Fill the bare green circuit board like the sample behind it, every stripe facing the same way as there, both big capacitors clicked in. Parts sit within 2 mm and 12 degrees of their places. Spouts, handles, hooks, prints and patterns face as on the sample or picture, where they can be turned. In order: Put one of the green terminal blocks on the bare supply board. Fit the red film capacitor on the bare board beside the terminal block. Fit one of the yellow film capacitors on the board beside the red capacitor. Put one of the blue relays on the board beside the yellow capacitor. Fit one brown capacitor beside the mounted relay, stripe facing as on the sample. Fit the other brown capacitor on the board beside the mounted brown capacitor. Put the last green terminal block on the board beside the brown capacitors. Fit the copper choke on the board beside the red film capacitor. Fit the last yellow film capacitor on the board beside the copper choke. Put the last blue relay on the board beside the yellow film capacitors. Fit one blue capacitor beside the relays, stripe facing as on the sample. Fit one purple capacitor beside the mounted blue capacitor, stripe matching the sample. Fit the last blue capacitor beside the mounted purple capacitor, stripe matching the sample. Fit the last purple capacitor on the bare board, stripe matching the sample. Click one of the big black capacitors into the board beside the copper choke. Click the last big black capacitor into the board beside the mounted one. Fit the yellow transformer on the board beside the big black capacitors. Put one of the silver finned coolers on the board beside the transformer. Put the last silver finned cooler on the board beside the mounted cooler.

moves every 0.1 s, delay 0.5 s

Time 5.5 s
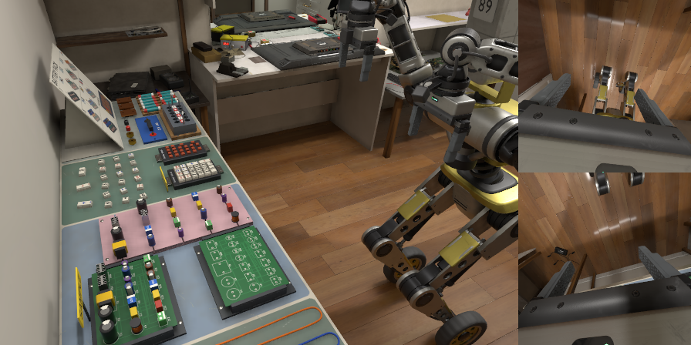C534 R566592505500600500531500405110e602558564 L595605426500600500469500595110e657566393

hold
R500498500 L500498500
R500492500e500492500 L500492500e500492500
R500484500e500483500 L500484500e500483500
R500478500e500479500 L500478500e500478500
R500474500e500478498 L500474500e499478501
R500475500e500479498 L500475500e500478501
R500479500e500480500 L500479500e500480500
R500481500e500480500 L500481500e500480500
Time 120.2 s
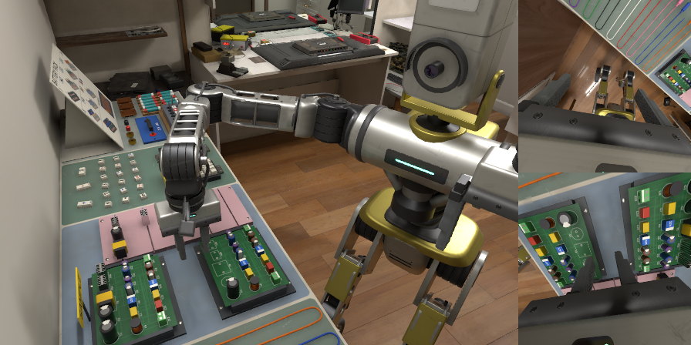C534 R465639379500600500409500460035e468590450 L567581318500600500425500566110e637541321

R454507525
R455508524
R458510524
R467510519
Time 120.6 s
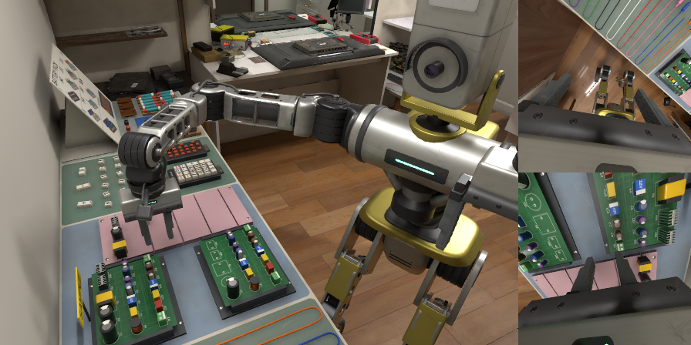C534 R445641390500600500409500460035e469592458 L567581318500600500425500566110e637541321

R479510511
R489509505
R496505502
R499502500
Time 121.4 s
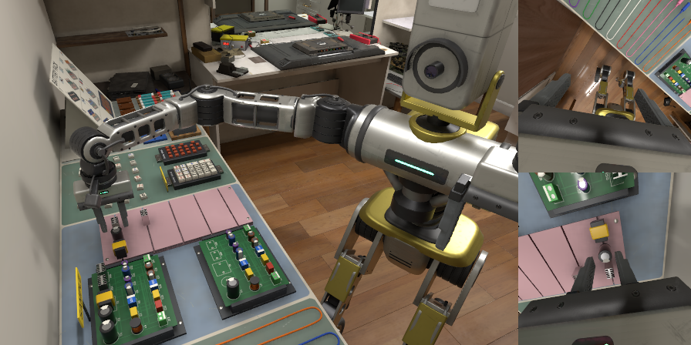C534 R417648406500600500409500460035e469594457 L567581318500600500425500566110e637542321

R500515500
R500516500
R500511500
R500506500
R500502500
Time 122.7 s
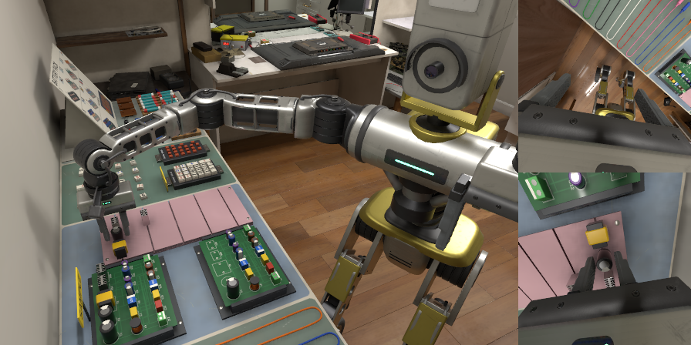C534 R417655406500600500409500460024e469597456 L567581318500600500425500566110e637542321

R503474499
R512466494
R523465489
R534474484
R542487480
R545497478e501497504
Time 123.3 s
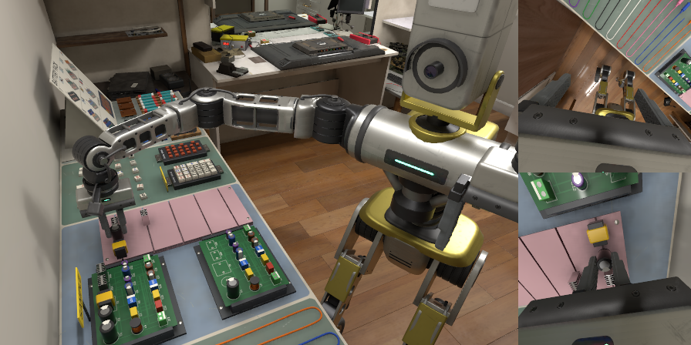C534 R417651406500600500409500460023e469596457 L567581318500600500425500566110e637542321

R546501478e500497500
R547503478e500498499
R547505478
R546506478
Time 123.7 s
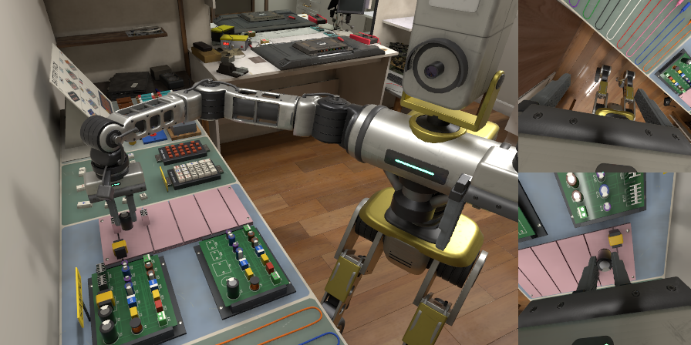C534 R429639401499600500409499460023e470592459 L567581318500600500425500566110e637542321

R545507478
R546507478
R545508479
R543511480
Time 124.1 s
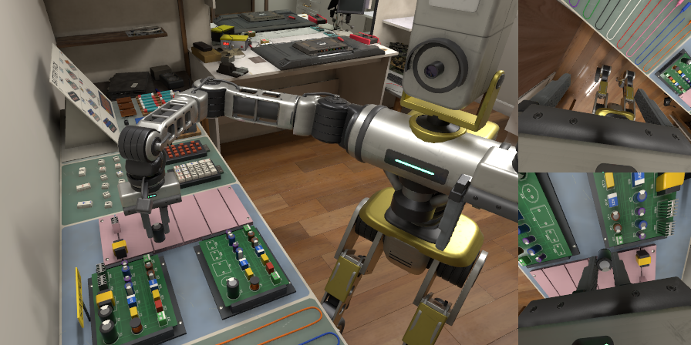C534 R449639391499600500409499460023e470591460 L567581318500600500425500566110e637542321

R538513482
R525513488
R513513494e500500490
R505509498
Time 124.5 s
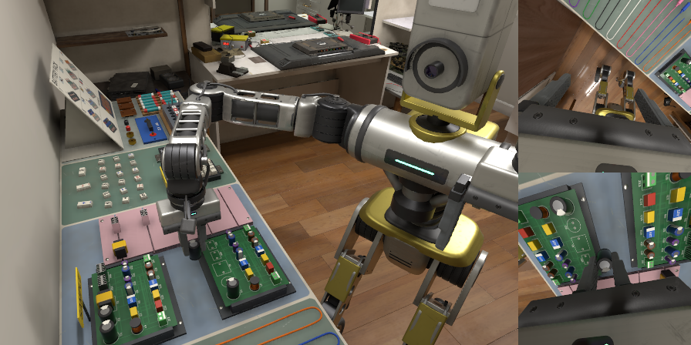C534 R470642381500600500409500460023e469592454 L567581318500600500425500566110e637541321

R501503499
hold
hold
R500502500
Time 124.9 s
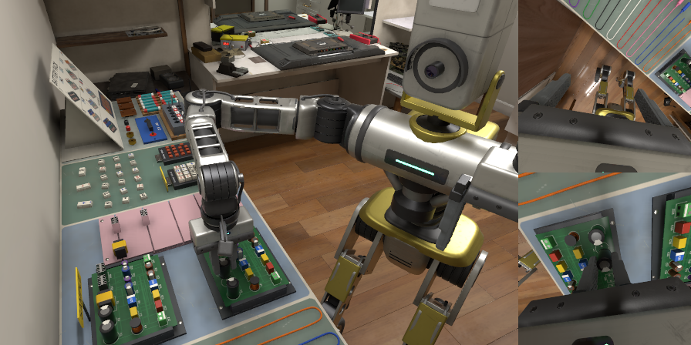C534 R483648375500600500409500460023e468593446 L567581318500600500425500566110e637541321

R500504500
R500506500
R500507500
R500506501
R500506501
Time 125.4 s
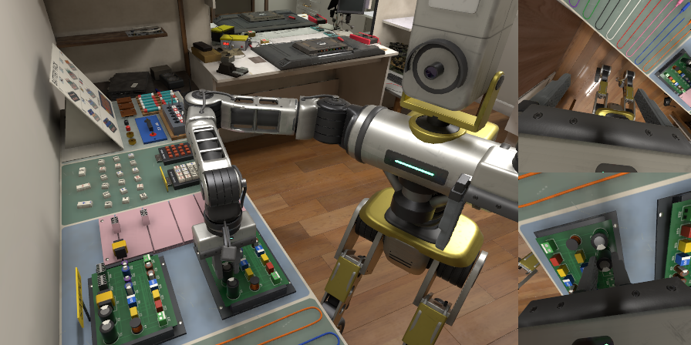C534 R484649374500600500409500460023e468593445 L567581318500600500425500566110e637542321

hold
hold
R500509501
R499511501
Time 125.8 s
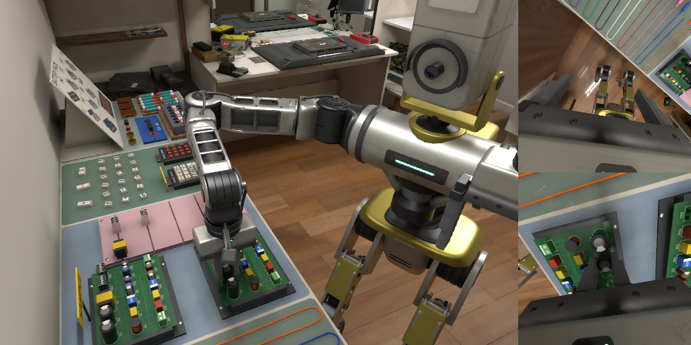C534 R484651374500600499409500460023e468593445 L567581318500600500425500566110e637542321

R500513500
R500514501
R500514501
hold
hold
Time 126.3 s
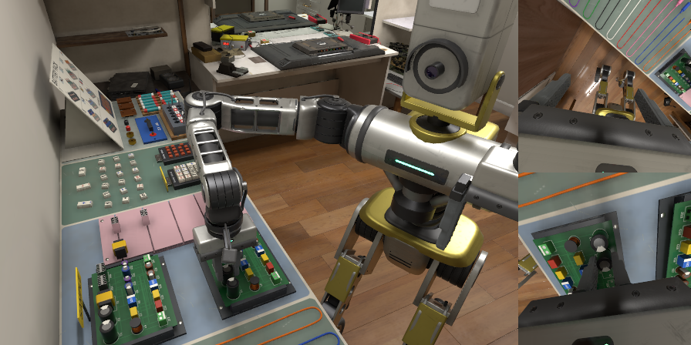C534 R484651374500600499409499460023e468594445 L567581318500600500425500566110e637542321

R500507501
R500502501
R500500501
R500499500
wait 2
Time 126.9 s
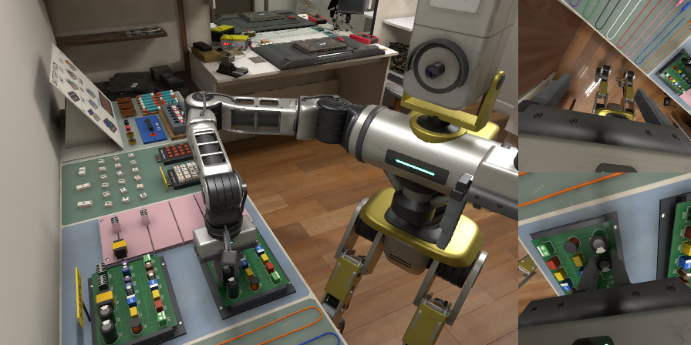C534 R484652374500600499409499460023e468594445 L567581318500600500425500566110e637542321

hold
R500499501501500500510
R500499501501500500509
R500499500500500500500
hold
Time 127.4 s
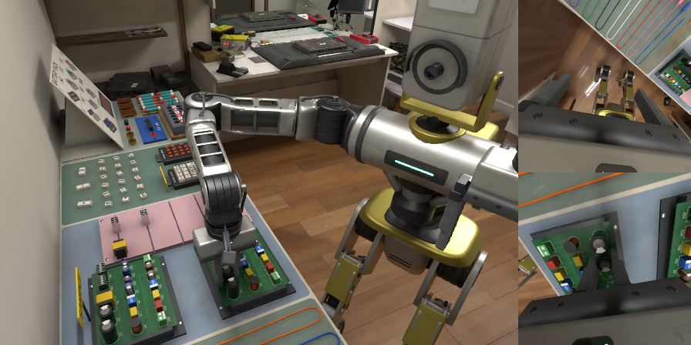C534 R484652374500600500409500460023e468594445 L567581318500600500425500566110e637542321

R499493500
R498481500
R490474503
R476473509500500500503
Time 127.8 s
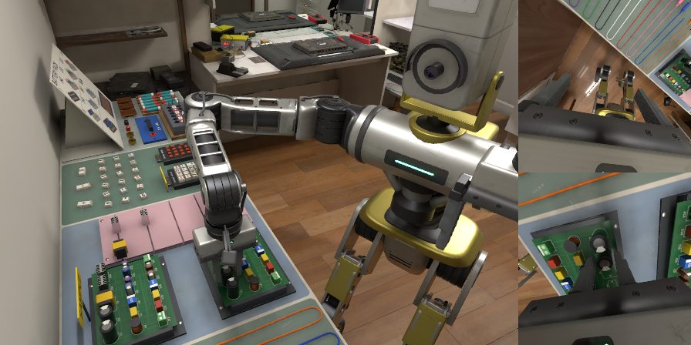C534 R484652374500600500409500460032e468594444 L567581318500600500425500566110e637542321

R463479514500500500505
R456491516
R452500516
R451505517
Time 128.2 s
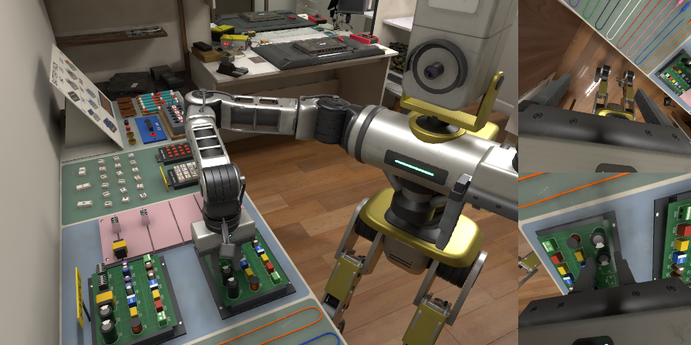C534 R483646374500600500409500459032e468593445 L567581318500600500425500566110e637542321

R452507518500500500505e501501509
R453507517e501499506
R452508517
R452510517
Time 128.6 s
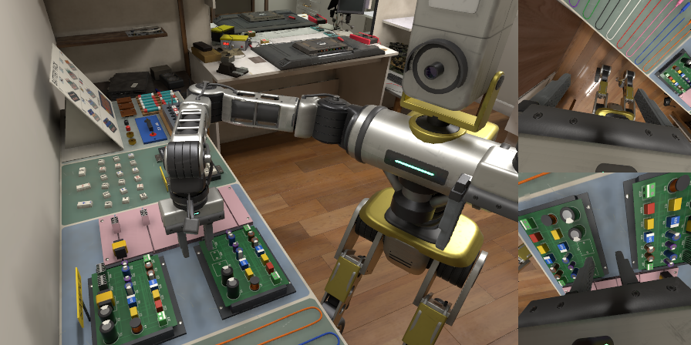C534 R467639380500600500409500460037e468591452 L567581318500600500425500566110e637542321

R454511516
R457511515
R465512512
R478512507
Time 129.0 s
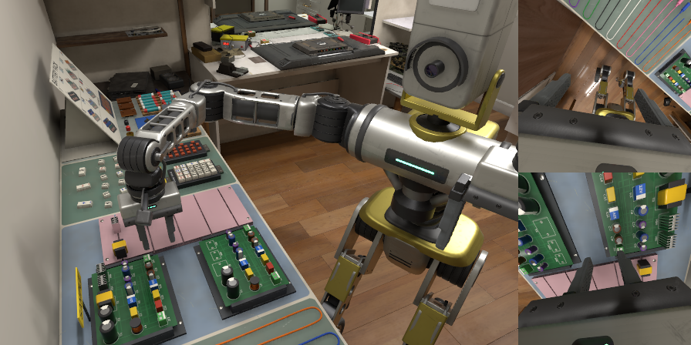C534 R445642388501600500409501460042e469592456 L567581318500600500425500566110e637541321

R490509503
R496505501
hold
hold
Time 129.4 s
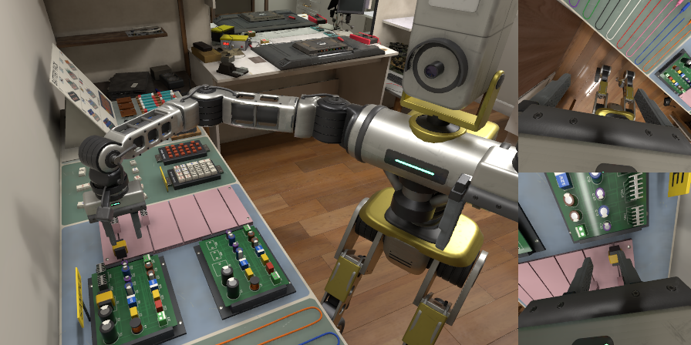C534 R425647395501600500408501460042e468593454 L567581318500600500425500566110e637542321

hold
R500500500
R500502500
R500507500
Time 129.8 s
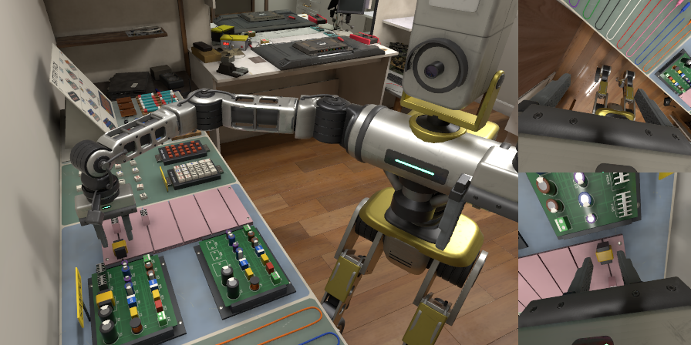C534 R421650397500600500409500460042e468595452 L567581318500600500425500566110e637542321

R500513500
R500514500
R500511500
R500505500
hold
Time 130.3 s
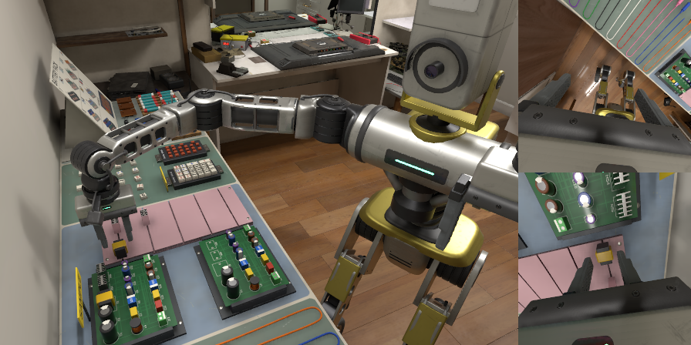C534 R421651397500600500409500459042e468595451 L567581318500600500425500566110e637542321

hold
R500500499500500500460
R500500499500500500460
R500500500500500500471
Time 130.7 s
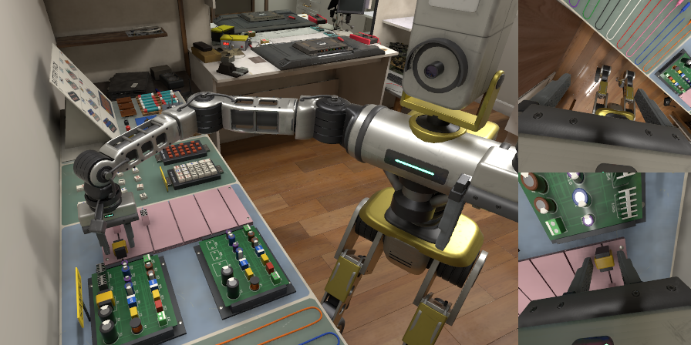C534 R421656397500600500409500460042e468597451 L567581318500600500425500566110e637542321

hold
hold
hold
R500488500
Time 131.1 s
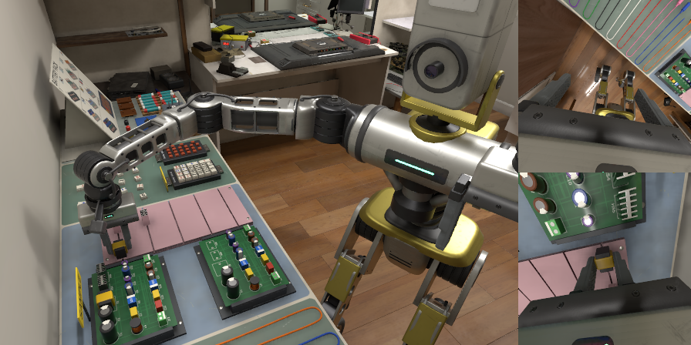C534 R421656397500600500409500460029e468597451 L567581318500600500425500566110e637542321

R502474500
R512464497
R523463495
R535473492
R544486490
R548496490e503496513
R550501489
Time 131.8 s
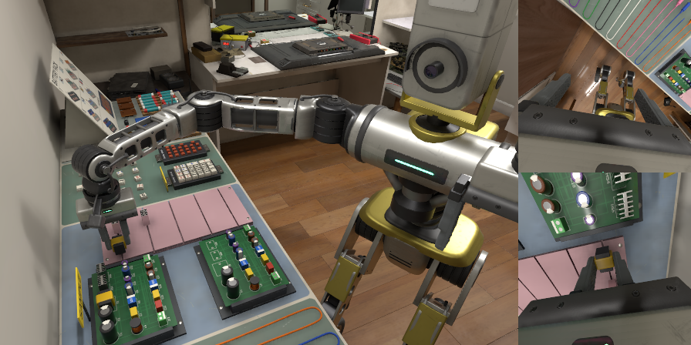C534 R421650397500600500409500459029e468595452 L567581318500600500425500566110e637542321

R550503488
R550505489
R550508489
R549510489
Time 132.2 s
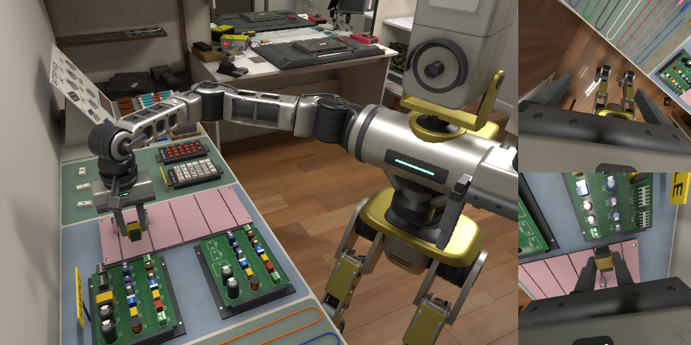C534 R436639393500600500409500459029e469592457 L567581318500600500425500566110e637542321

R545513490
R539517491
R524518495
R510516498
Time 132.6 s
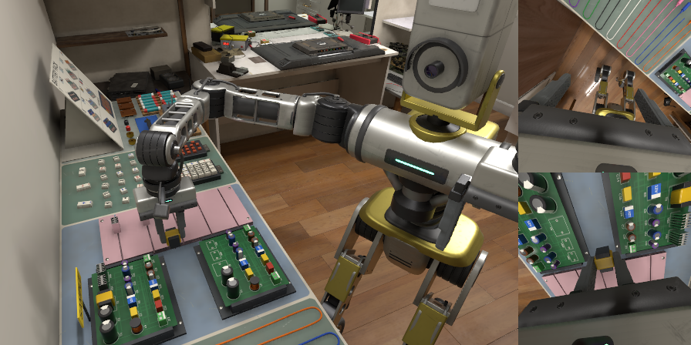C534 R458640388500600500409500459029e470592459 L567581318500600500425500566110e637541321

R502510499500500500500
R500504499
R500501500
hold
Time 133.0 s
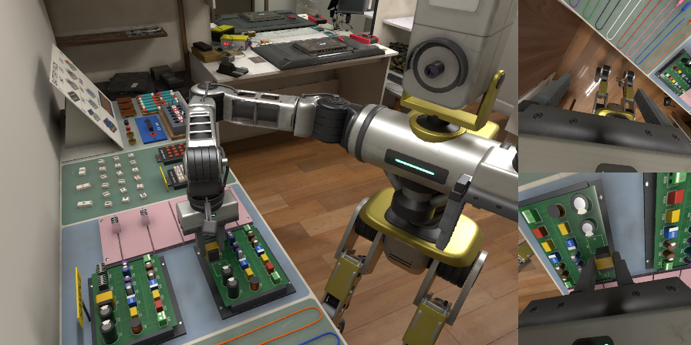C534 R477645384500600500409500460029e469593456 L567581318500600500425500566110e637541321

hold
hold
R500501500
R500503500
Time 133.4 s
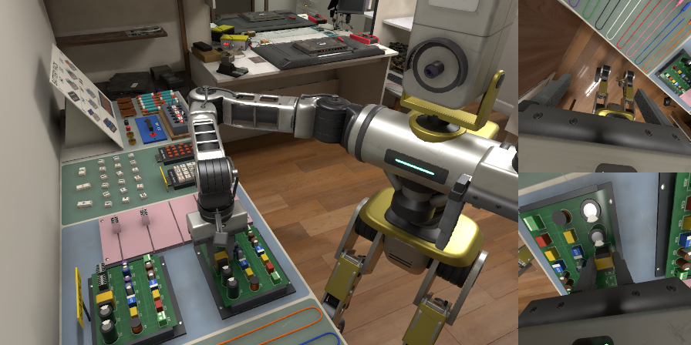C534 R480650383500600500409500460029e468595455 L567581318500600500425500566110e637541321

R500506500e500499500
R500507500e500499500
R500505500
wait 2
R500501500500500500510
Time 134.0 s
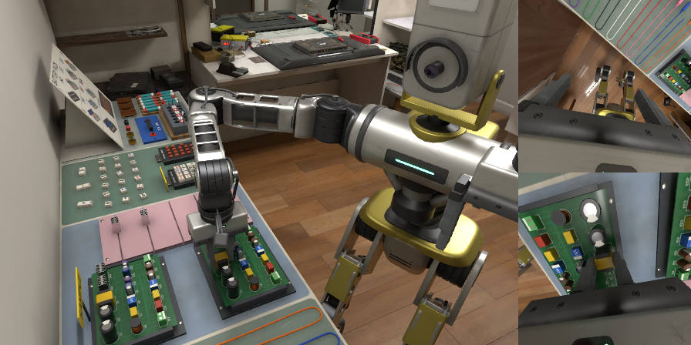C534 R480651384500600500409500460029e469595455 L567581318500600500425500566110e637541321

R500501500500500500508
hold
hold
R500494500
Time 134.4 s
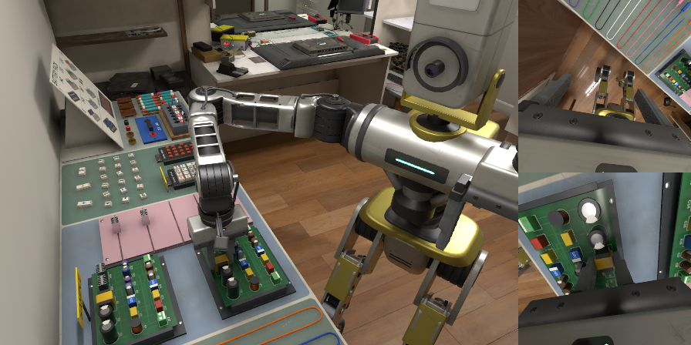C534 R480653384500600500409500460029e468595455 L567581318500600500425500566110e637541321

R499483501
R490476507
R478477517500500500497
R468483524
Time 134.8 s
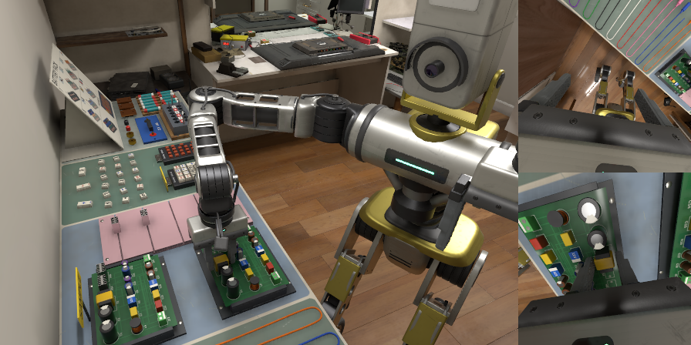C534 R480653384500600500409500460037e469595455 L567581318500600500425500566110e637541321

R463492528501500500497
R461498530501500500496
R461501530
R462503530
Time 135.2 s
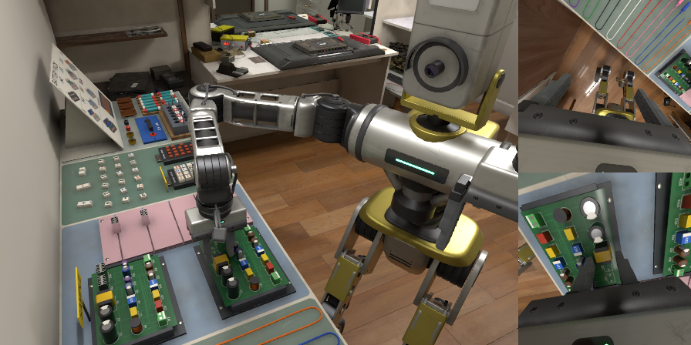C534 R478647385500600500409500459037e469593457 L567581318500600500425500566110e637541321

R462504530
R461504529
R461505529
R463506528
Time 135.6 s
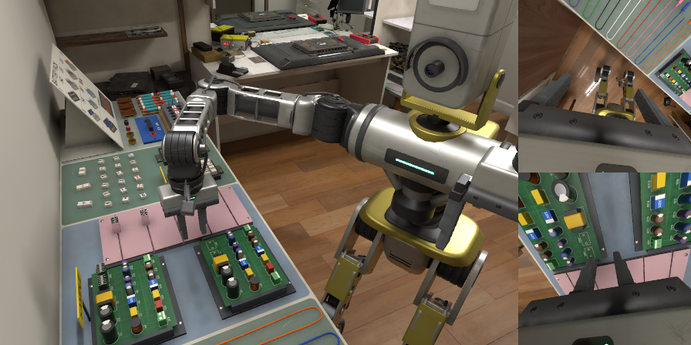C534 R463642397500600500409500460030e472593468 L567581318500600500425500566110e637541321

R465507527
R472509522
R483510513
R492508506
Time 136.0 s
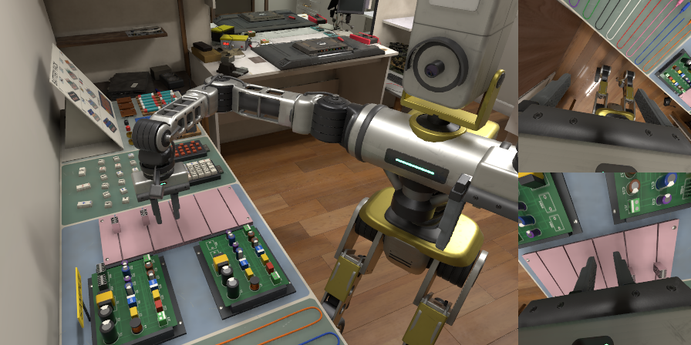C534 R446644410500600500409501459030e475595475 L567581318500600500425500566110e637541321

R497505502
hold
hold
hold
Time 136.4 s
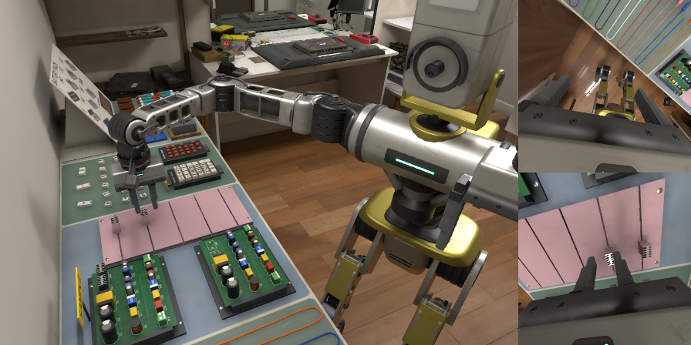C534 R431647421500600500409501460030e476596477 L567581318500600500425500566110e637541321

R500506500
R500513500
R500514500
R500511500
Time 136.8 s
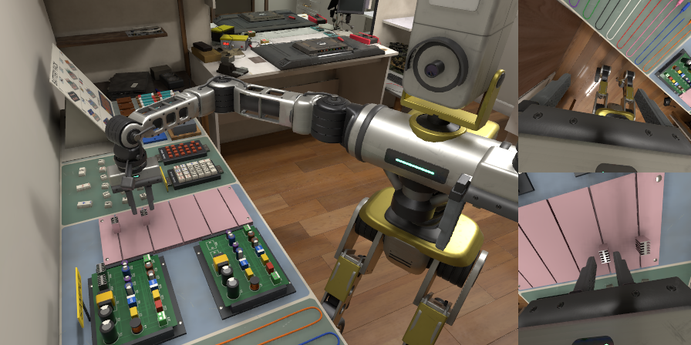C534 R429649423500600500409500459030e476596477 L567581318500600500425500566110e637541321

hold
R500502500
hold
R500500500500500500470
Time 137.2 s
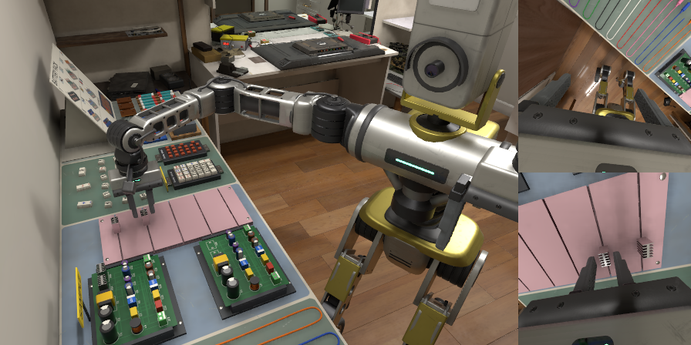C534 R429653423500600501409500460030e476597477 L567581318500600500425500566110e637541321

hold
hold
hold
hold
hold
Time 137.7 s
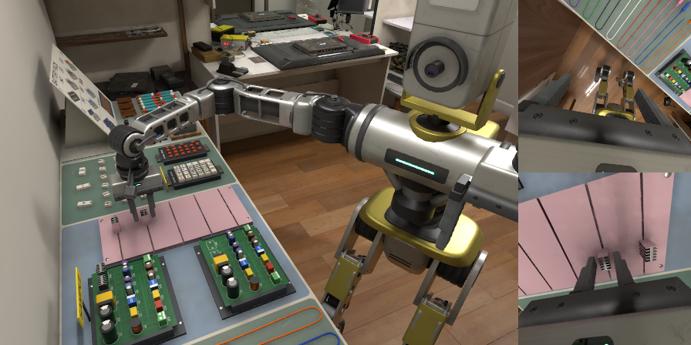C534 R429655423500600500409500460030e476597477 L567581318500600500425500566110e637541321

R507491495
R517483489
R532484481
R541489473e500495500 Le500501500
R546493470
R547494470
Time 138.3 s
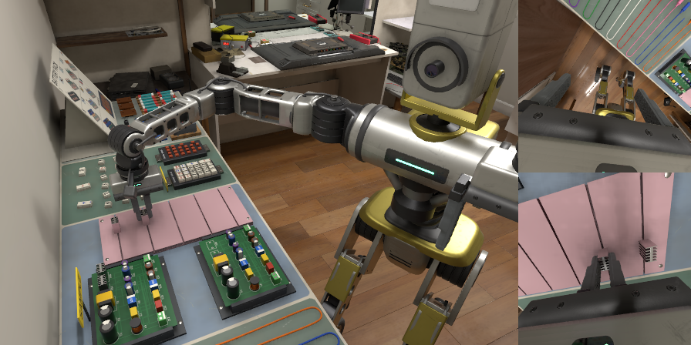C534 R429655423500600500409500460015e476597477 L567581318500600500425500566110e637541321

R547496471
R546498470
R545499471
R542501473
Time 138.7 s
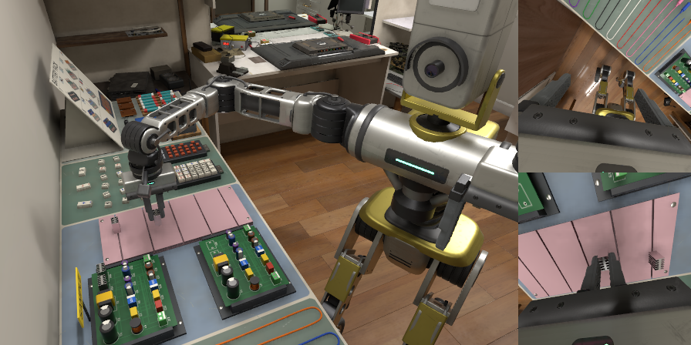C534 R441649415499600501409500460015e476596478 L567581318500600500425500566110e637541321

R530505481e494497483
R517508489
R507506495
R503503498
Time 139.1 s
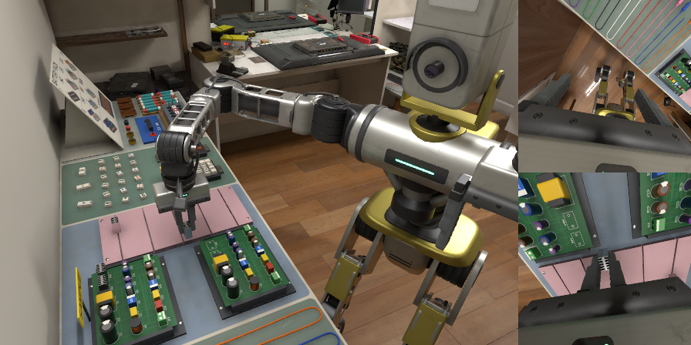C534 R462647402499600501409500460015e474595473 L567581318500600500425500566110e637541321

hold
hold
hold
R500501500
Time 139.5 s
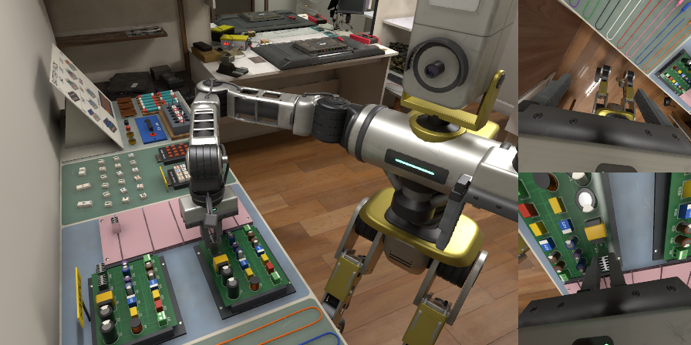C534 R475649393500600501409500460015e471594465 L567581318500600500425500566110e637541321

R500503500
R500506500
R500507500
R500505500
hold
